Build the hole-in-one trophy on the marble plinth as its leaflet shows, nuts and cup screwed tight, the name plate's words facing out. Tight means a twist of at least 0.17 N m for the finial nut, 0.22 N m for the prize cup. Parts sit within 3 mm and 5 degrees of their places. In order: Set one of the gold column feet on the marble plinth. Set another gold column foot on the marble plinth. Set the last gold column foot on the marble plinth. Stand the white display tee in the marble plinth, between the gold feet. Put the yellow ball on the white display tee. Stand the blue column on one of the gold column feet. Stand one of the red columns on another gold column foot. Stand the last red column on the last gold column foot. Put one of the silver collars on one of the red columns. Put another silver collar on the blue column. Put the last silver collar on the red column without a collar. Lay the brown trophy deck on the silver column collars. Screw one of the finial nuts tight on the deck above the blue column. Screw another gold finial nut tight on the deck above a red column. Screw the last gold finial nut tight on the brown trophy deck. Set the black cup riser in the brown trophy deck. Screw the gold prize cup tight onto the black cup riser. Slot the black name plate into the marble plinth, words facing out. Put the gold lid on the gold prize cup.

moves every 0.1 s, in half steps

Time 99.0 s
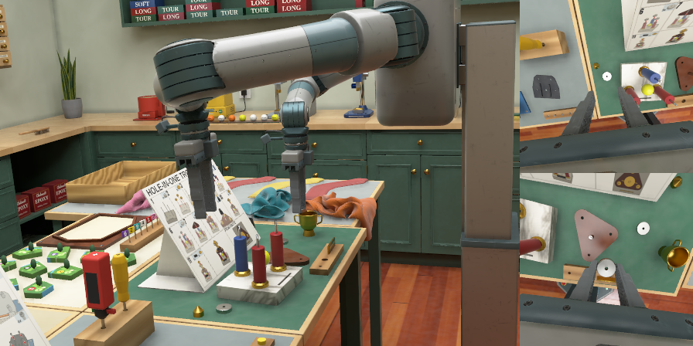C512 R520621682500600500532500595037e540538765 L464597600505600499532499595047e474512520

R449428346 L418502458504500513500
R449430346 L455522477501500508500
R449432348 L483524491
R449438350
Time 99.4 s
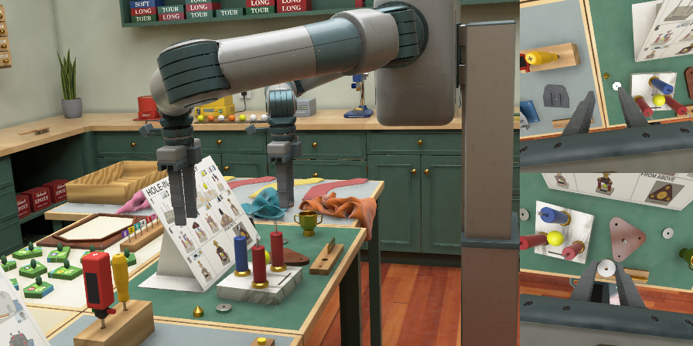C512 R511610657500600501532499595037e521537744 L455599595501600500532500595047e477512516

R454466363
R463498381
R476526422
R487536459 L504498503
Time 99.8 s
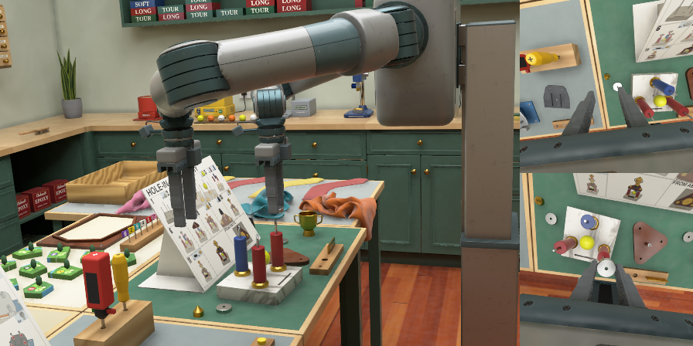C512 R505609639501600501532499595037e510537725 L455600595500600500532500595047e477512516

R496530487
hold
hold
hold
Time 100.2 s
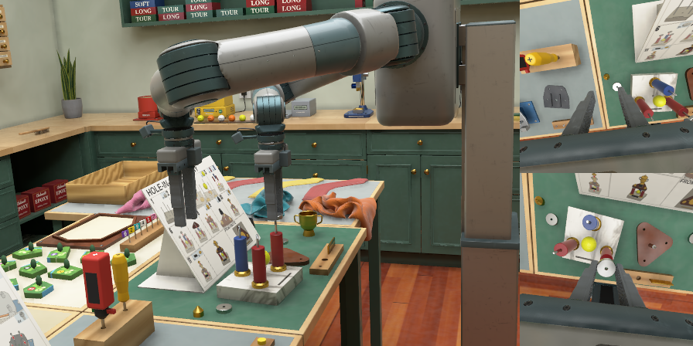C512 R505612639500600500532500595037e511539723 L455600596500600500532500595047e477512516

hold
hold
R504502501
R504506501
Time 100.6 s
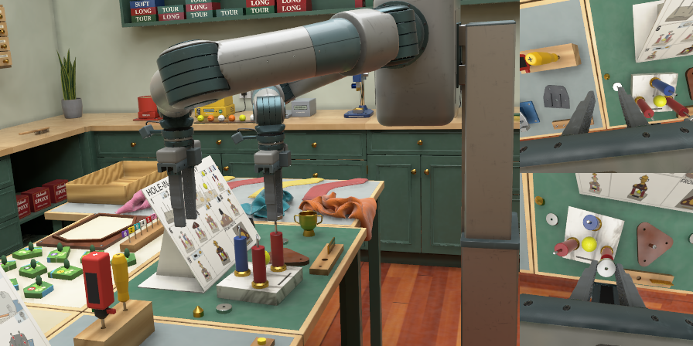C512 R505613638500600500532500595037e511539723 L455600595500600500532500595047e477512516

R504510503
R502512502
R502512502
R502510500
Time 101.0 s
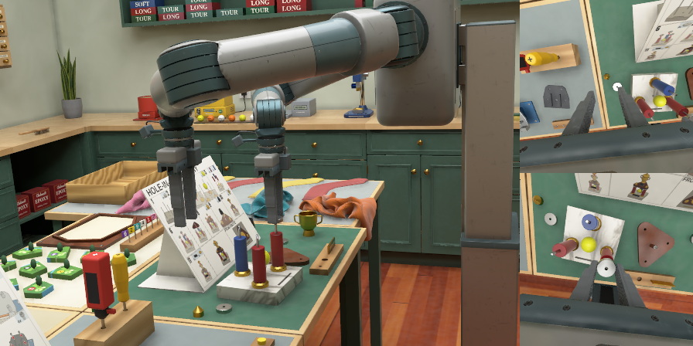C512 R505615638500600500532500595037e511541723 L455600596500600500532500595047e477512516

hold
hold
hold
R502502500
R502516500
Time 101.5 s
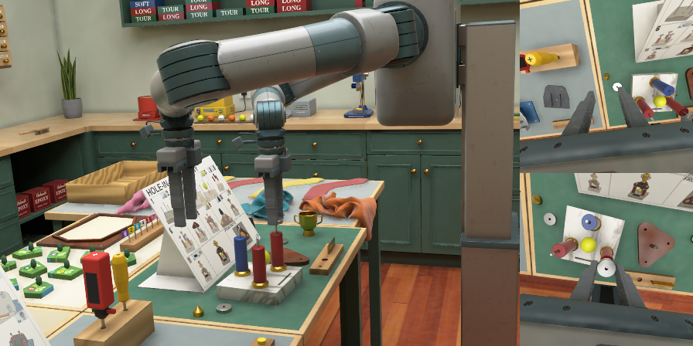C512 R505615638500600500532500595037e511541723 L455600596500600500532500595047e477512516

R502532500
R504540501
R502536500
R502524500
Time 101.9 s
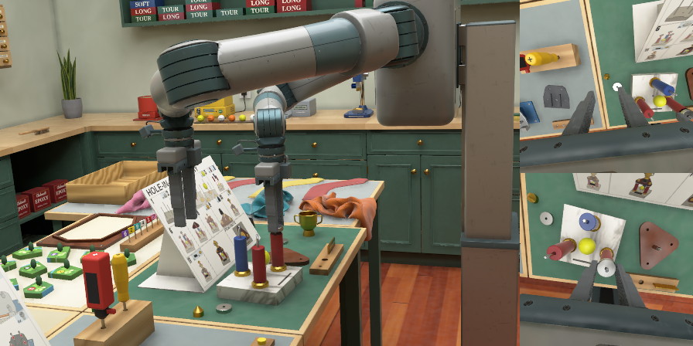C512 R505621639500600500532500595037e512544722 L455600596500600500532500595047e477512516

hold
hold
hold
R504500501500500500522 L502498500500500500512
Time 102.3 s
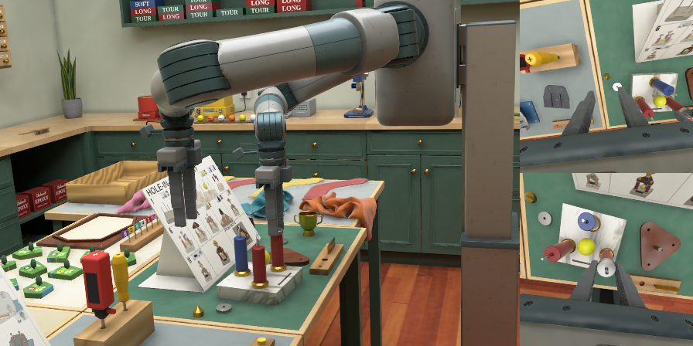C512 R505622639500600500532500595037e513545722 L455600596500600500532500595047e477512516

hold
hold
hold
R502494502 L506496503
R502478502 L509488504
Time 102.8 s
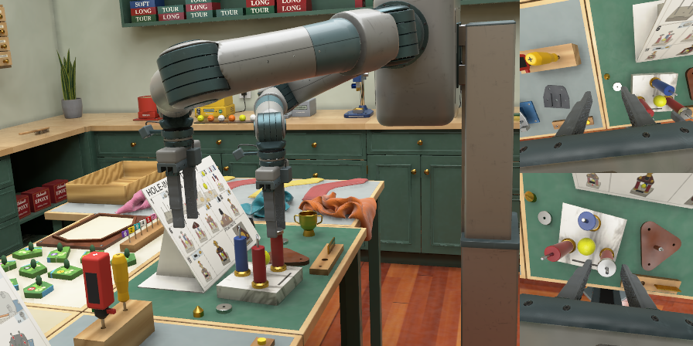C512 R505622638500600500532500595059e513545722 L455600595500600500532500595059e477512516

R501456506 L515486505
R503430529 L531520508
R505416562 L549564511
R507440603 L564606516
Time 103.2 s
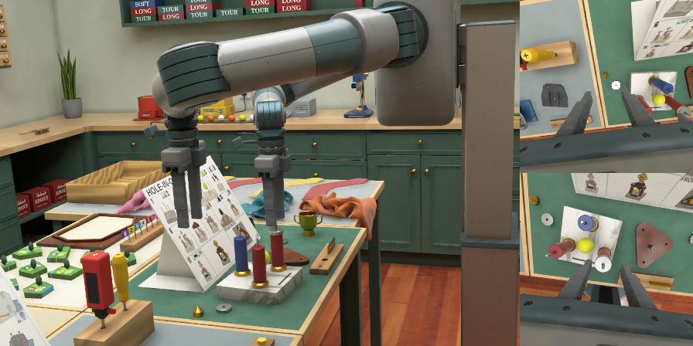C512 R505614642500600500532500595059e512540726 L459602596500600500532500595059e477514516

R509482636 L568626519
R510520654500500500500 L564636518e497574528
R508538662 L556638517e498574530
R510544663 L543632510
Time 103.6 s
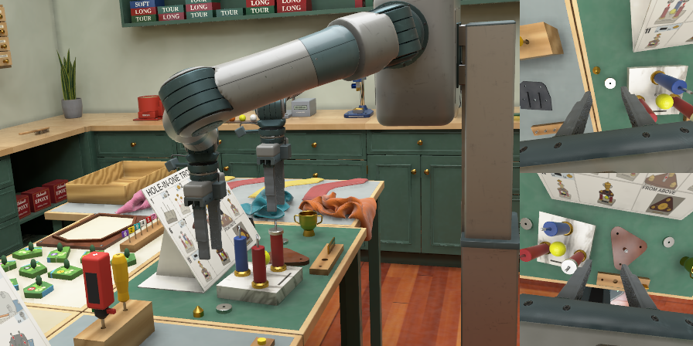C512 R506613664500600500532500595059e522536747 L468623599501600500532500595059e476525520

R510546663 L531620506
R510548663 L518592501
R510548663 L510564502
R509552660 L504534501
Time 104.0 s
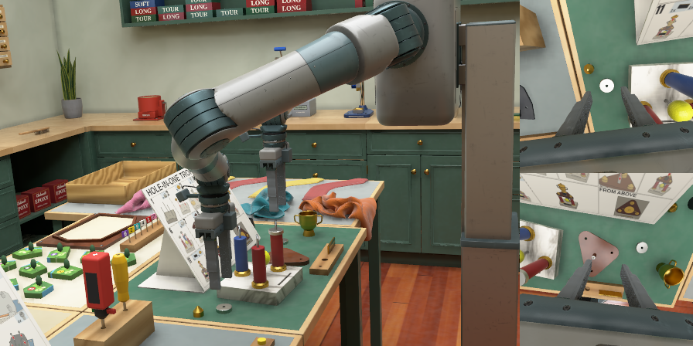C512 R507621689500600500532500595059e539534766 L472639600501600500532500595059e477535524

R508560654
R507578627 L502504500
R506592597
R505586558
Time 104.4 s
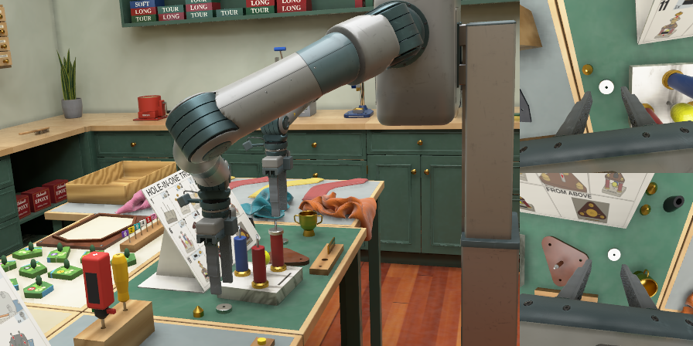C512 R508632711500600500532500595059e554535776 L472642600500600500532500595059e477536524

R503568529
R502540511
hold
hold
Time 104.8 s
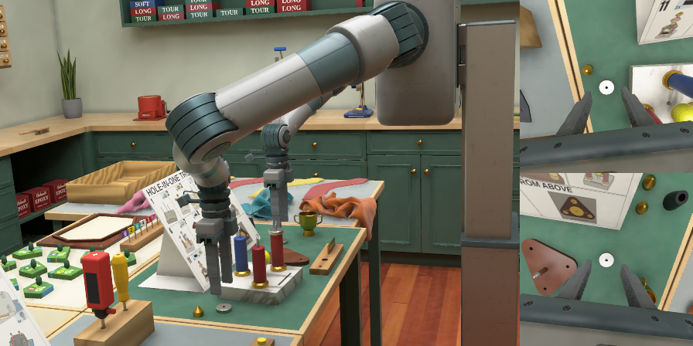C512 R508641715500600500532500595059e556539776 L472642600500600500532500595059e477536524

hold
hold
L502516500
L504536501
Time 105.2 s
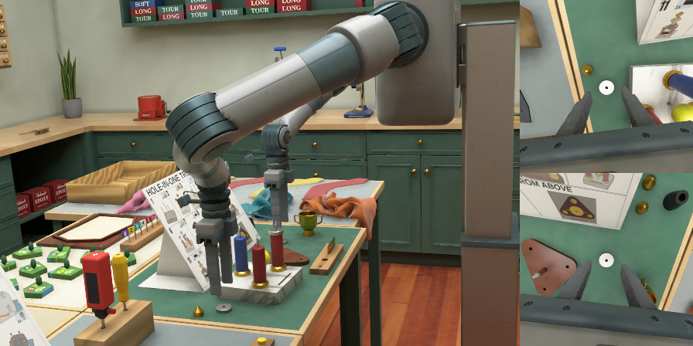C512 R508641715500600500532500595059e556539776 L472643600500600500532500595059e477536524

L504558501500500502500
L504568501e502536523
L504562501e502532521
L502546498e501522516
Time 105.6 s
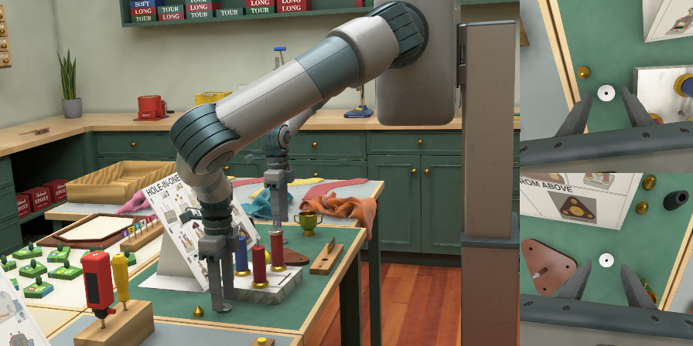C512 R508641715500600500532500595059e556539776 L472653600500600500532500595059e478541527

L502526500
hold
hold
hold
hold
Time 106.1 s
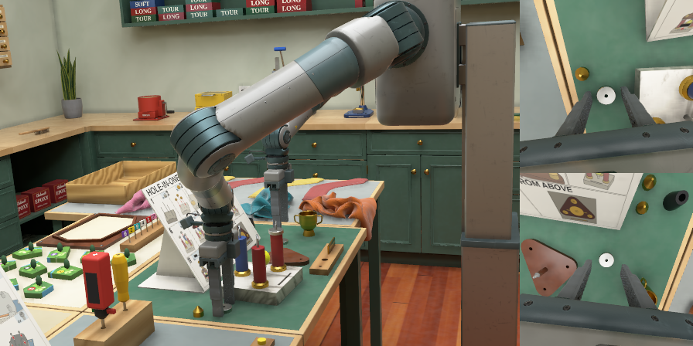C512 R508641715500600500532500595059e556539776 L472655600500600500532500595059e478543528

L502500498500500500460
L502500498500500500460
L502498498500500500460
L502498500500500500490
L502488500500500500490
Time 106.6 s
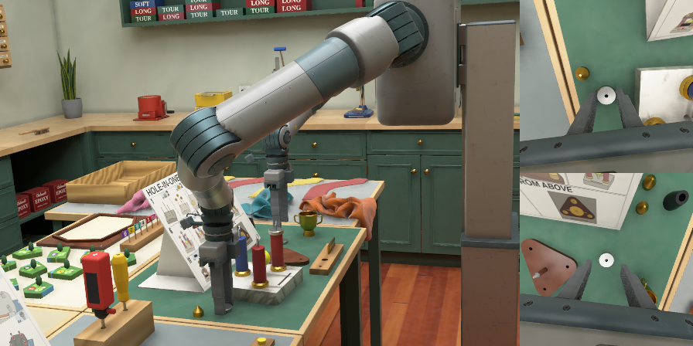C512 R508641715500600500532500595059e556539776 L472655600500600500532500595037e478543528

L502468500500500500490
L503434505
L506394511
L509364528e479436494
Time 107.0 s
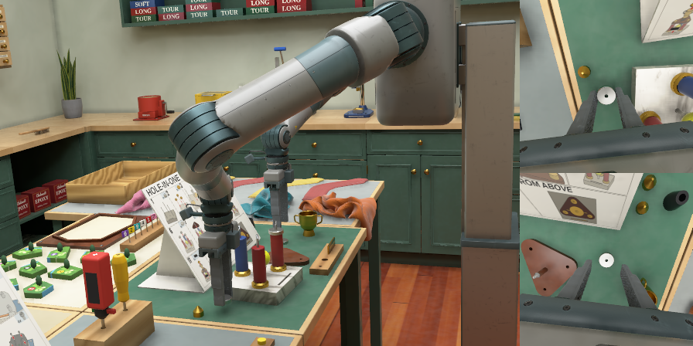C512 R508641715500600500532500595059e556539776 L472647601499600500532500595037e478539526

L516348546e470430511
L522350565e461436535
Re492494499 L529358587e456446559
L532368602e452456585
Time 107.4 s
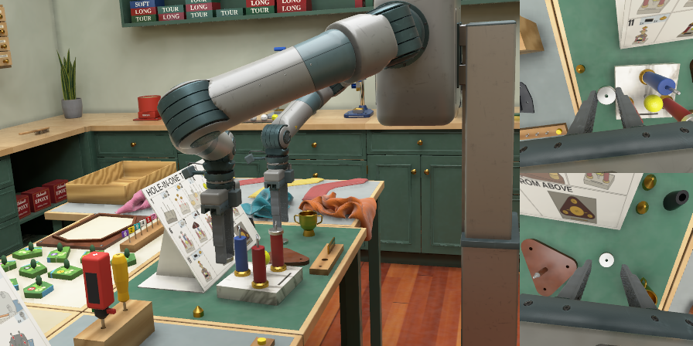C512 R508641715500600500532500595059e556539776 L475624609499600500531500595037e473529529

L536378614e448456604
L535406616
L534448610
L529492587
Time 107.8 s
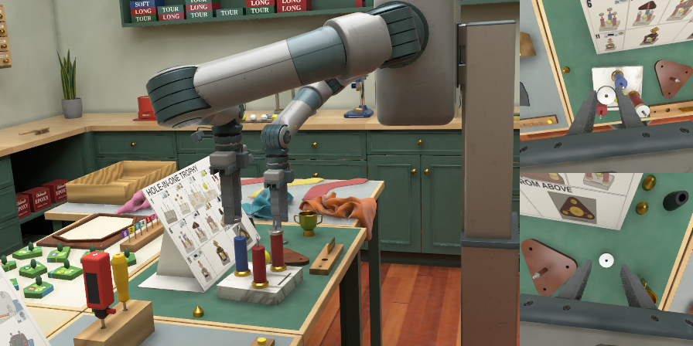C512 R508641715500600500532500595059e556538776 L480608627500600500532501595037e465524546

L518522554
L511530527
hold
hold
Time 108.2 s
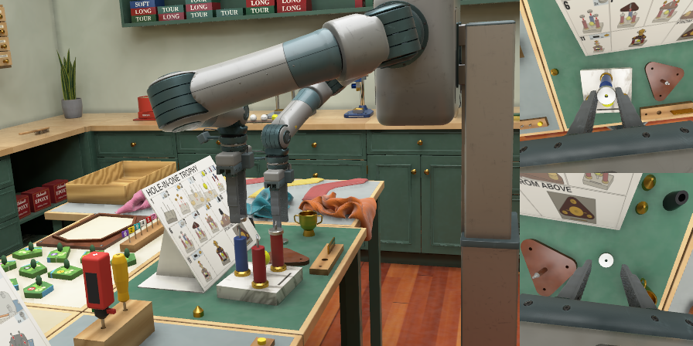C512 R508641715500600500532500595059e556538776 L482612634500600499532501595037e464527553

L502502498
hold
hold
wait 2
L501498496
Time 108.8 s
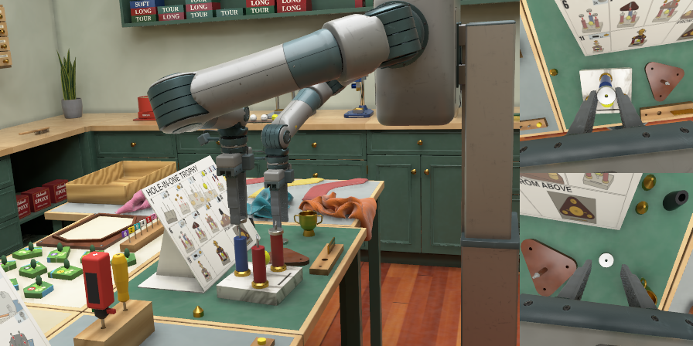C512 R508641715500600500532500595059e556538776 L482612634500600500532500595037e464528553

hold
hold
hold
L502500498
L502504498
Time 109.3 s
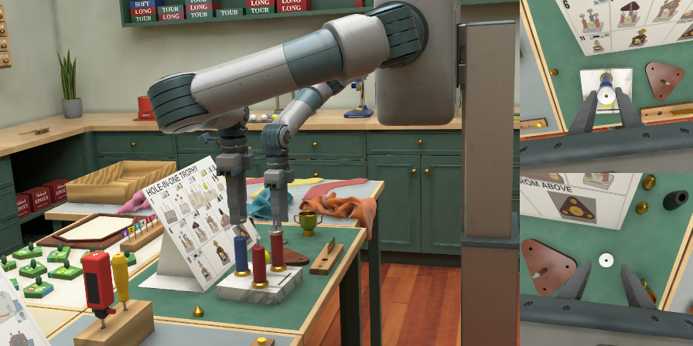C512 R508641715500600500532500595059e556538776 L482612634500600500532500595037e464528553

L503508496
L503510496
L500510498
L500510498
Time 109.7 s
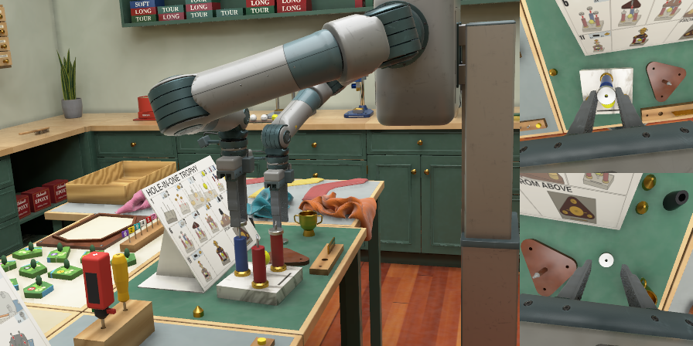C512 R508641715500600500532500595059e556538776 L482614634500600500532500595037e465529553

L500510498
L502506498
hold
hold
hold
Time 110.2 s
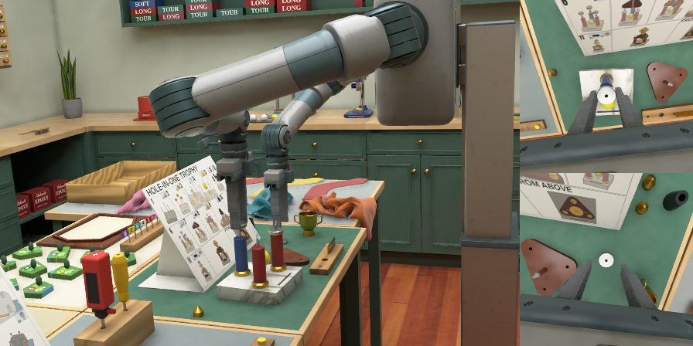C512 R508641715500600500532500595059e556538776 L482615634500600500532500595037e465530553

R502516498 L502516498
R502536498 L502532498
R502558498 L502542498
R502568500 L502538498
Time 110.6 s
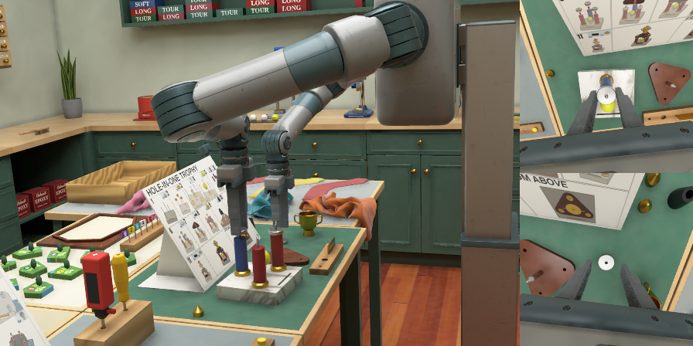C512 R508647715500600500532500595059e555541775 L482620634500600500532500595037e465532553

R502562498 L502524498
R502546500 L502512498
R502526498
hold
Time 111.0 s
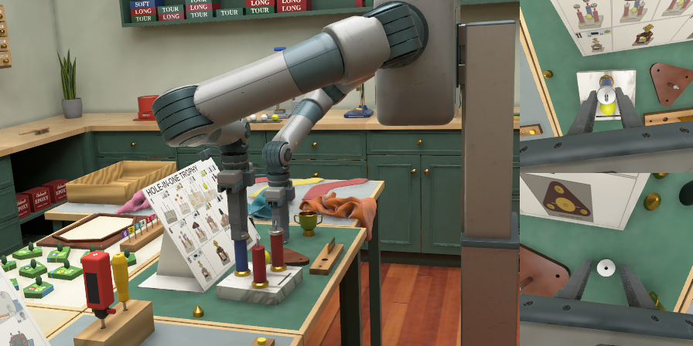C512 R508655715500600500532500595059e555546772 L482622634500600500532500595037e466534553

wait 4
R500498498
hold
hold
R500498498500500500460 L502500498500500500515
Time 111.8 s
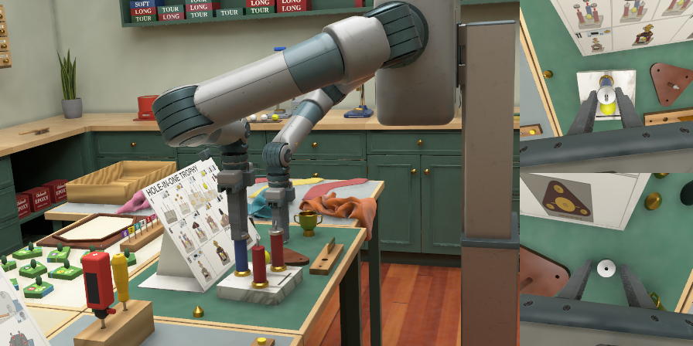C512 R508655715500600500532500595057e555546772 L482622634500600500532500595037e466534553

R500496498500500500460
R500496498500500500460
R502496498500500500490
R502486498500500500490 L500486498e496486499
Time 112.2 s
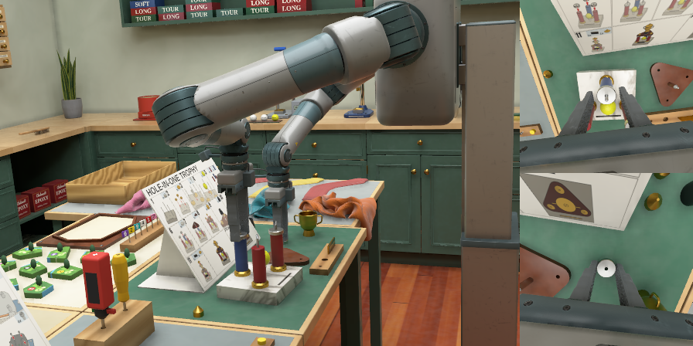C512 R508655715500600500532500595037e555546772 L482623634500600500532500595052e466534553

R502466498500500500490 L499464496e493472495
R500430490 L488432479e491448474
R498392477 L470402454
R495368448 L448390421
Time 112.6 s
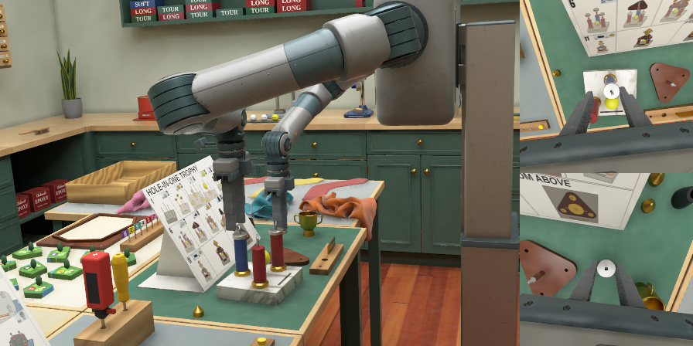C512 R507644713499600500532500595037e555542774 L479612630500600500532500595052e465528550

R491364417 L428396393
R487380384 L416410372
R484404359 L408418363
R480424346e385494409 L409438365e551446377
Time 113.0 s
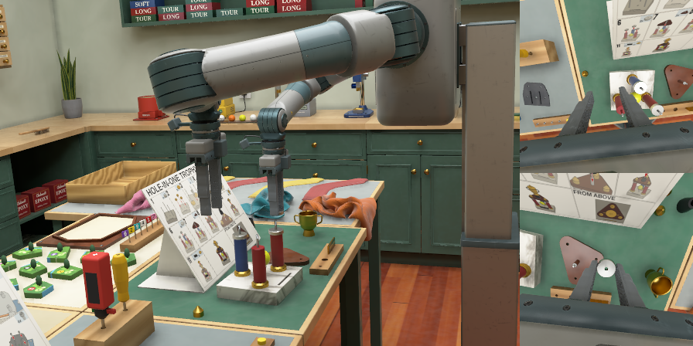C512 R505626695500600500532500595037e545536770 L466598611500600500532500595052e470516530

R479438337 L416466374500500500500e552464394
R478444333 L433498402e540484428
R480446334 L459524437
R478446333 L481530470
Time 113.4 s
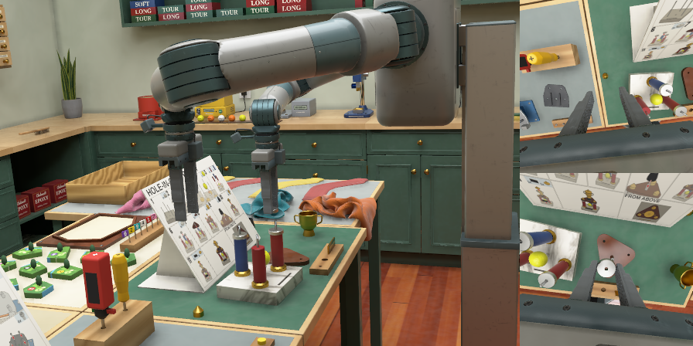C512 R501617669500600501532499595037e527536752 L455597596500600501532499595052e477512516

R480446336 L496522491
R480446336
R480446334
R480446332 L504500501500500500500
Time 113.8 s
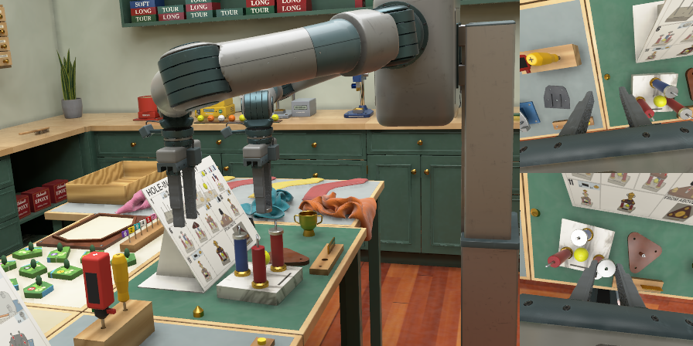C512 R497609643501600500532499595037e512535729 L455599595500600500532500595052e477513515

R480446332
R483468342
R485506363
R490540400
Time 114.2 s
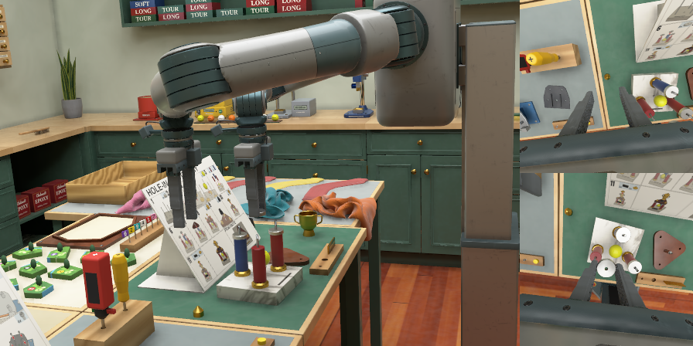C512 R494605618501600501532499595037e504533705 L455600595500600500532500595052e477513515

R495554440
R498546475
hold
hold
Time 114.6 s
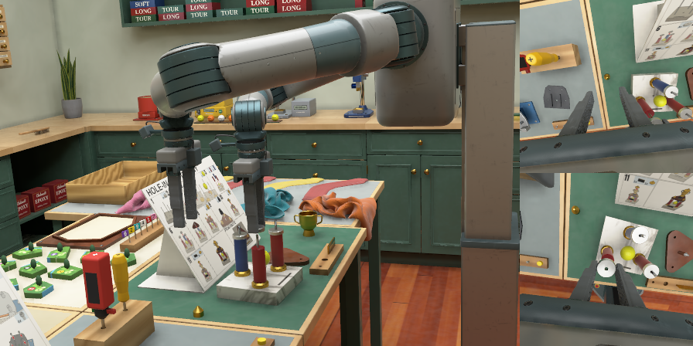C512 R494612613500600500532500595037e504538697 L455600595500600500532500595052e477513515

hold
R502500500
hold
hold
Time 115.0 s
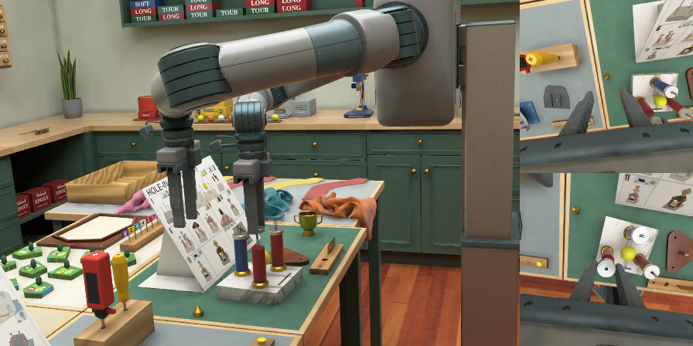C512 R493612613500600500532500595037e504538697 L455600595500600500532500595052e477513515

hold
R503498505 L503496505
L505496505
hold
R504498503
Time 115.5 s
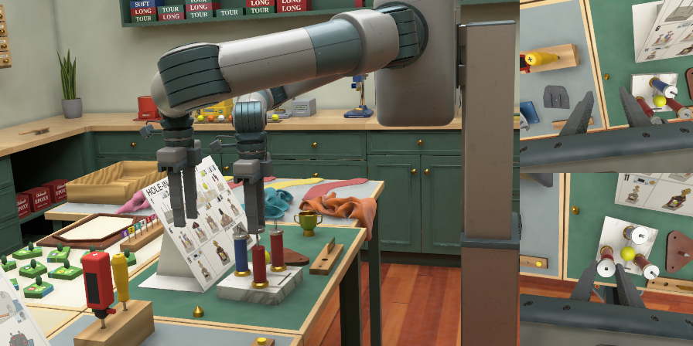C512 R494612613500600500532500595037e504538697 L455600596500600500532500595052e477513516

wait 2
R502500502
R502504502
R504508503
R504510503
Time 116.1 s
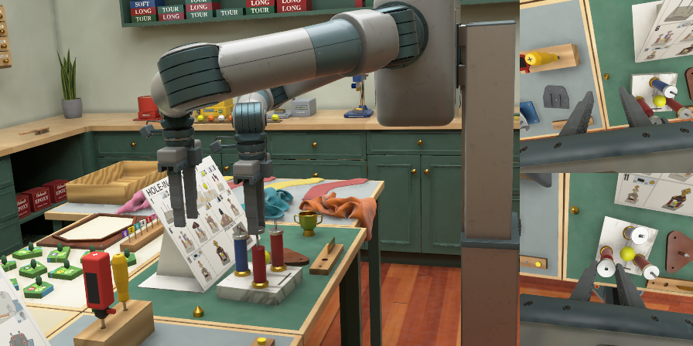C512 R494613614500600500532500595037e504538698 L455600596500600500532500595052e477513516

R504510503
R502510502
R502508500
hold
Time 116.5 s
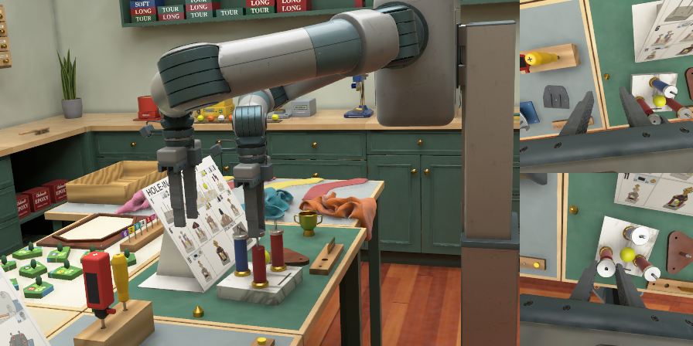C512 R493615614500600500532500595037e505539698 L455600596500600500532500595052e477513516

hold
hold
hold
R504516503
R504532503
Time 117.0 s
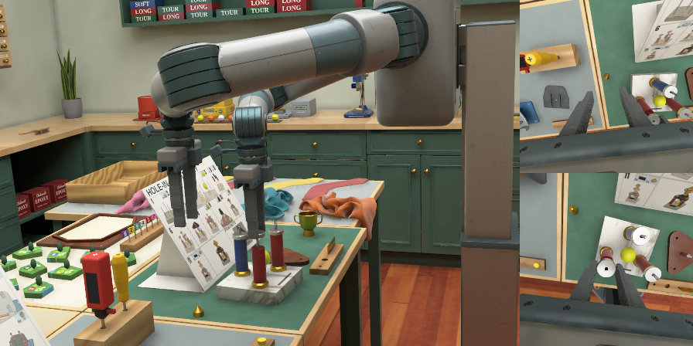C512 R494616614500600500532500595037e505540698 L455599596500600500532500595052e477513516

R504540503
R502536502
R502524500
hold
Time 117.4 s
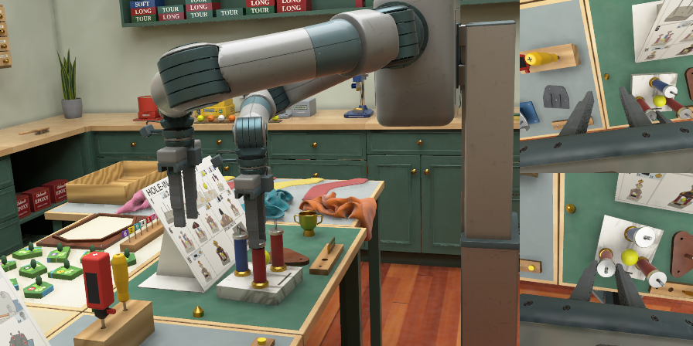C512 R493622614500600500532500595037e506543697 L455600596500600500532500595052e477513516

hold
hold
R504500503500500500516 L502498502500500500484
hold
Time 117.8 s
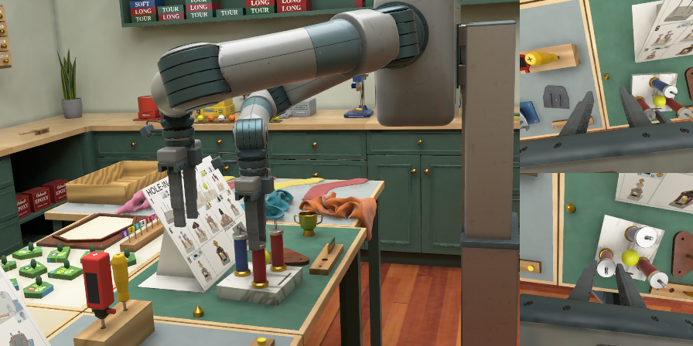C512 R494622614500600500532500595052e506543697 L455599596500600500532500595052e477513516

hold
hold
hold
hold
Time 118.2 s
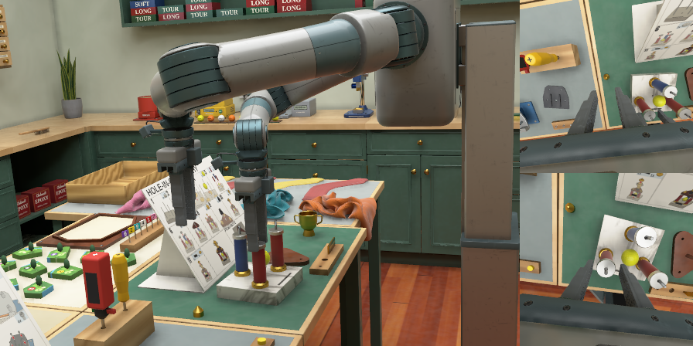C512 R494622614500600500532500595053e506543697 L455600596500600500532500595036e477513516

R502494500
R504474503
R504450509
R515424539
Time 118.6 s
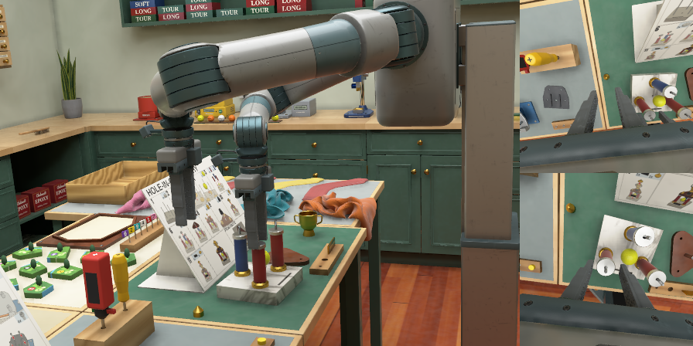C512 R494620614500600500532500595053e505542698 L455600596500600500532500595036e477513516

R528412578 L504494501
R542428622e512464622 L506476503
R551454650e529476648 L510456512
R558480668e547488661 L530450546500504500500
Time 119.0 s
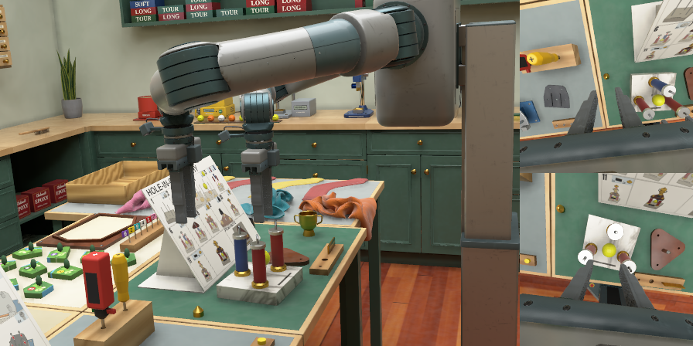C512 R499608629500600500532500595053e506536714 L455597596500600500532500595036e477512516

R559490674e561488664 L554462583500508500500
R561496676 L574494614500512500500
R561496676 L586526630500512500500
R561496676 L590548637500512500500
